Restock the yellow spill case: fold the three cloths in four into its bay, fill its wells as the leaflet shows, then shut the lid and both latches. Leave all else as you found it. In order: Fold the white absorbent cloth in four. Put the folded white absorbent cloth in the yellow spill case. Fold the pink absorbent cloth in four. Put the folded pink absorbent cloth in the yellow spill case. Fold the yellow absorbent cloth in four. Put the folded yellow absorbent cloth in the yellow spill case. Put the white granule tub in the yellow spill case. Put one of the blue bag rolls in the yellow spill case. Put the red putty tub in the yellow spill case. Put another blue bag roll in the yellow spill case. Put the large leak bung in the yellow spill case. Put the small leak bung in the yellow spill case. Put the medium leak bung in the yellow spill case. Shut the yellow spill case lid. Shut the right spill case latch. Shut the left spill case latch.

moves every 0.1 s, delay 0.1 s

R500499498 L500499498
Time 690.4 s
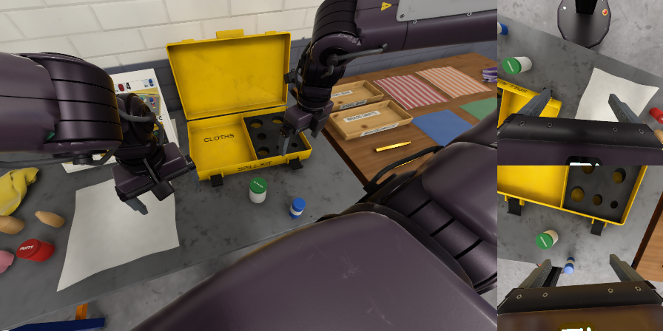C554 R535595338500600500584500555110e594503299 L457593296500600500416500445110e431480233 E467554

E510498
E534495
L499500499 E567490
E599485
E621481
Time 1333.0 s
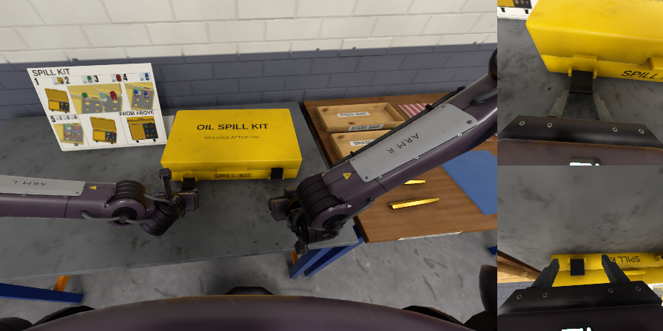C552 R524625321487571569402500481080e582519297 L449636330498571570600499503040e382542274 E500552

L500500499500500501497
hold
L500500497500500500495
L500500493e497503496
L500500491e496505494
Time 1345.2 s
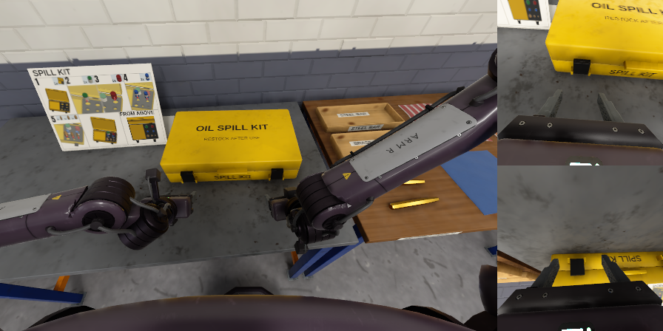C552 R524625321487571569402500481080e582519297 L450622319498571571600500503066e375559258 E500552

L501499494500499500500e502521492
Le502513496
L501498499500500500500
hold
hold
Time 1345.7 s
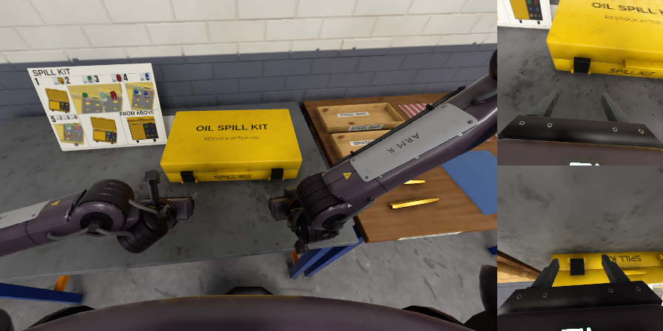C552 R524625321487571569402500481080e582519297 L450622318497571570600500504080e375564255 E500552

hold
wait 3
R500496499e498496500 L501497499e501498501
R500490499e498490500 L501491499e501492501
R500483499e500484500 L501483499e501485501
R501478498e501480500 L501477498e502482504
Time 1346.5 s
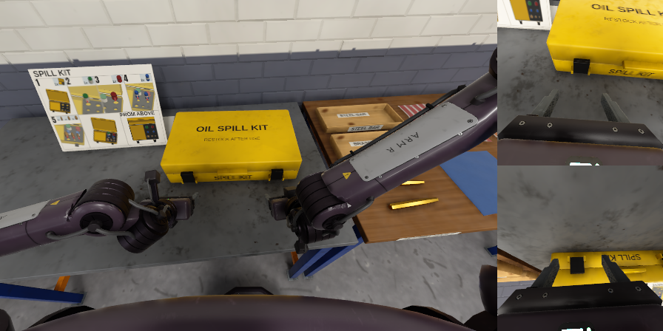C552 R524625321487571569402500481080e582517297 L450622318497571570600500504080e375563255 E500552

R501473498e502476498 L501472498e505484510
R501475499e501478498 L501475499e504484507
R501480499e500481500 L501479500e502482503
R500481499e500482501 L500481500e500481500
R500481499e500481501 L501480499e500480500
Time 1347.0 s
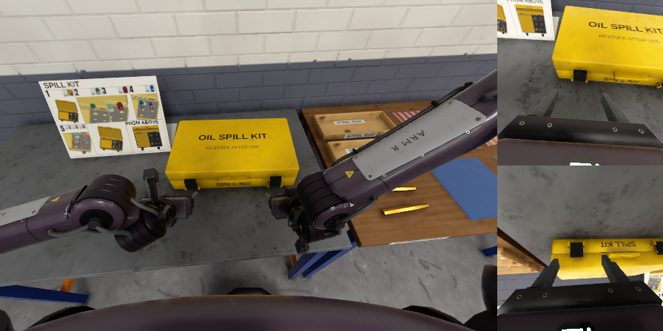C552 R524623321487571569402500481080e582516296 L450620318497571570600500504080e376564257 E500552

R501479498e500479500 L501478498e501480501
R501477498e500478500 L501477499e501479502
R500478499e500480500 L501479499e500479500
R500481499e499481501 L501481499e499479498
R501485499e498483503 L501485499e497476493
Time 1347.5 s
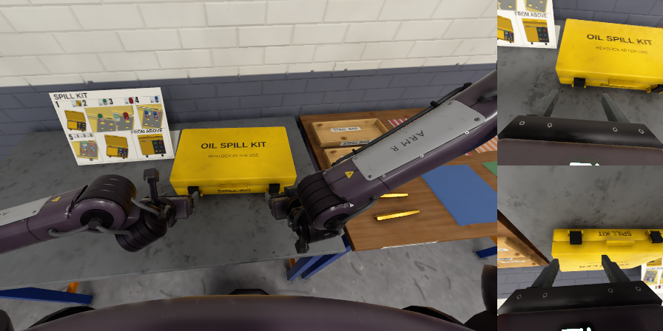C552 R524624321487571569402500481080e582517297 L450621318497571570600500504080e376564257 E500552

R501492499e498491502 L501491499e497484495
hold
hold
R500498499
hold
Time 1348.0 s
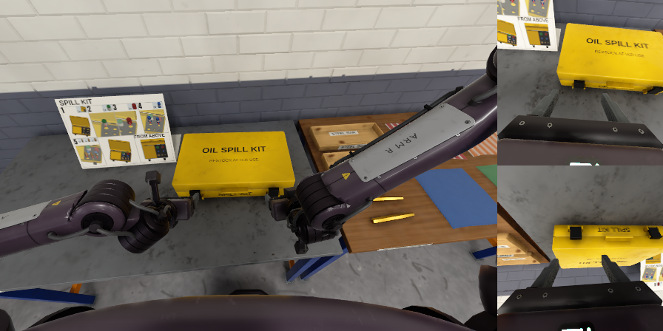C552 R524625321487571569402500481080e582519297 L450622318497571570600500504080e375564255 E500552

hold
hold
hold
hold
hold
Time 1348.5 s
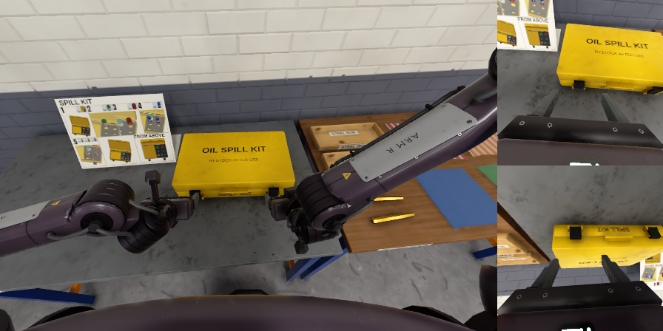C552 R524625321487571569402500481080e582519297 L450622318497571570600500504080e375564255 E500552

hold
hold
hold
hold
hold
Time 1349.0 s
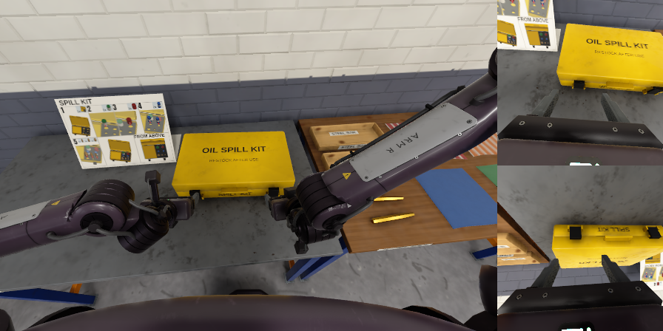C552 R524625321487571569402500481080e582519297 L450622318497571570600500504080e375564255 E500552

done
